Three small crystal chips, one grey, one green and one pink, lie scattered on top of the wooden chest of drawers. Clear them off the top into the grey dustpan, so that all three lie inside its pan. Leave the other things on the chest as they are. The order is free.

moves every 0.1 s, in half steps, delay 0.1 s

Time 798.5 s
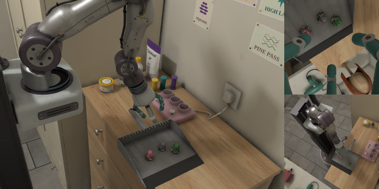C535 R521651437543590507585462464062t500463623i532519623m468519623e501543434

done
